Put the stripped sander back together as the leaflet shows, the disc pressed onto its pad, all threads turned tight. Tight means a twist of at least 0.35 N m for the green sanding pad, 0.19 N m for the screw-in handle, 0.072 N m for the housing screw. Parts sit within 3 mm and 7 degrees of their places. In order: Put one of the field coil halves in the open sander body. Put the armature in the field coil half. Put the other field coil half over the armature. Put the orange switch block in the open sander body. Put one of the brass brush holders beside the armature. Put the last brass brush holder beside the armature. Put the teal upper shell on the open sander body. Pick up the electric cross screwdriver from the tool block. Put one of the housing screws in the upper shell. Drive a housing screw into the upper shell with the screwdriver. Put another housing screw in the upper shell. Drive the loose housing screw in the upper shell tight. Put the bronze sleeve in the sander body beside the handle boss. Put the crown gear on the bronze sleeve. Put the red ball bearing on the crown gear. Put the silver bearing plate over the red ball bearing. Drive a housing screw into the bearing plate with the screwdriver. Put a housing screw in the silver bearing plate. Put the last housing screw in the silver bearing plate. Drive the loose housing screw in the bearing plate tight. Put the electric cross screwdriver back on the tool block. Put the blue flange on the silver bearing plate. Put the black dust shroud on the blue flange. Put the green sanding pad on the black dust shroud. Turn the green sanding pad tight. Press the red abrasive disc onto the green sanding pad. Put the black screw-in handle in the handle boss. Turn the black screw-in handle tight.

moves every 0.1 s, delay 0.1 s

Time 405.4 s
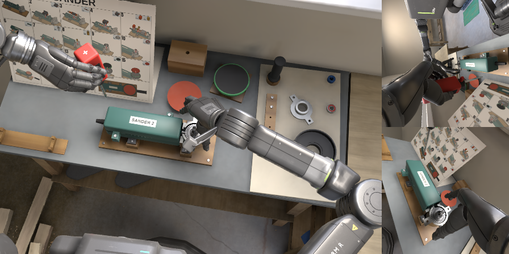C569 R507758348488599495454499589096t515488623i524604625m506606626r490540566l478539560e593718290 L445717366557569545440498580035t516479624i521428626m503428625r488429621l473412610e362700306

R520487503500500499500t500516501i500490500
R535497507500501498500t500513500m500488500
R547506510501502498500t500512500i500494499m500487500e518497478
R552509512501502499500t500513500i500489500m500488500
R552509512501502499500t500514500i500489500m500488500
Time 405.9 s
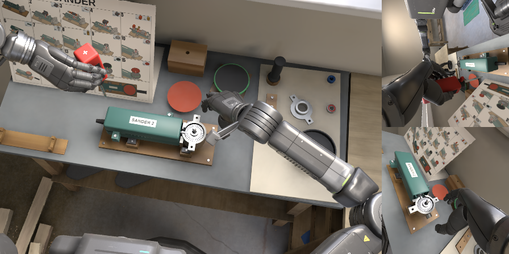C569 R522757352490599496455499589066t515507624i524589625m506586625r490540566l478539560e598716284 L445717366557569545440498580035t516479624i521428626m503428625r488429621l473412610e362700306

R552509512501502498500t500512500i500488500m500488500
R551508512501502498500t500499500i500497500m500497500
R552508512501502498500t500502500i500497500m500499500r500500499l501500499 Lt499458483i500523493m501513496
R552509511501502498500t500499500i500498500m500498500r500501500l501500500
R552509512501502498500t500504500i500495500m500496500r500501500
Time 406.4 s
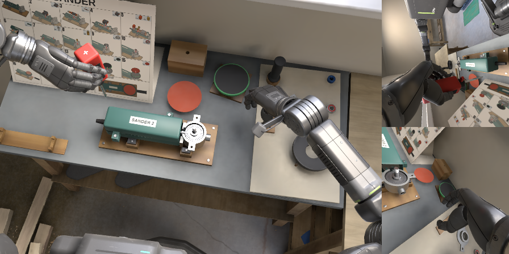C569 R550762359493600497458499591045t515517624i524578626m506577625r490540566l479539559e605717273 L445717366557569545440498580036t515479624i521428626m503428625r488429621l473412610e362700306

R552509512500502498500t500501500i500498500m500499500r500500501e503499493
R551509511501502497500t500508499i500496499m500497499r500500499l500500499
R551508512501502497500t500501500i500499500m501500500r500499500l499500500
R551509512501502498500t500505499i500496499m500497499r500500499l500500499
R551508512501502498500t500498500i500499500m500500501r500500501l500500501
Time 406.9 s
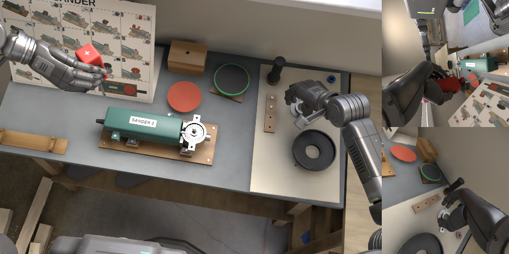C569 R577767366496600498461500592036t515522624i524573625m507573625r490540566l478539559e607718269 L445717366557569545440498580036t514479624i522428626m504428626r488428621l473412610e362700306

R551508512501502498500
R548509511501502498500 Lt502458482r500507498
R544509510501502498500
R533510507501501498500
R517511503
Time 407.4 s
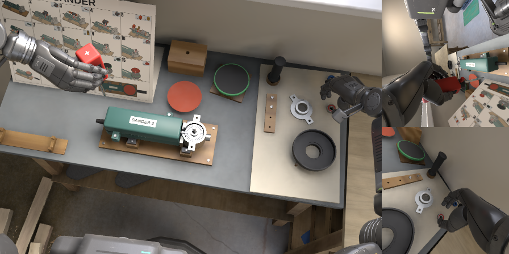C569 R603772373499600500465500594036t515521624i524572625m506573625r490540566l479539560e604721274 L445717366557569545440498580036t515479624i522428626m504428626r488428621l473412610e362700306

R504510500e498501503
R500504499
hold
hold
R499499499
hold
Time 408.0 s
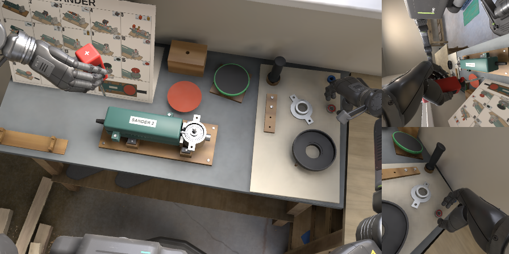C569 R605776373500600500465500593036t515521624i524572625m506573626r490540566l479539560e603722275 L445717366557569545440498580036t515479624i522428626m504428626r488428621l473412610e362700306

Lt503458483
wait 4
R499498499
hold
hold
hold
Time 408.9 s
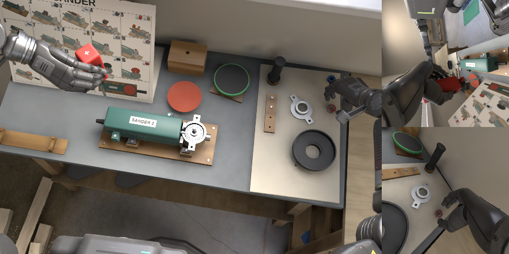C569 R605776373500600500464500593036t515521624i524572625m506573626r490540566l479539560e603722275 L445717366557569545440498580036t515479624i522428626m504428626r488428621l473412610e362700306

R500506499
R500513500
R499515500
R499511500
R500506499
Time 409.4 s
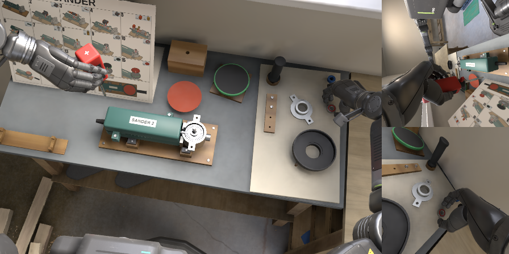C569 R605782374500600500464500593036t515521624i524572625m506573626r490540566l479539560e602725276 L445717366557569545440498580036t515479624i522428626m504428626r488428621l473412610e362700306

hold
Lt504458482m501513495
hold
hold
hold
